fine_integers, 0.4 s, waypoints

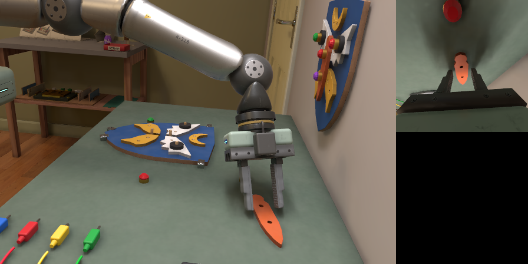R 806 -194 22, 18 -47 -86, 96 26 6, 42. Camera 727 -701 332, -7 93 -36, 99 10 6
80632,-19420,2217,16373,21027,-3769,4161

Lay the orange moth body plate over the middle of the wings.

80655,-19390,1773,16379,21014,-3708,4161
